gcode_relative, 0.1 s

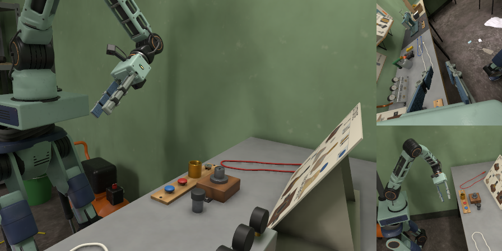R 390 -59 236, 5 -81 -58, -93 17 -32, 42. Camera 926 -613 389, -44 86 -25, 88 47 4

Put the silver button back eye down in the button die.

G91 G1 X4.6 Y11.0 Z-4.1 A-0.2 B0.8 C3.5 S41.6
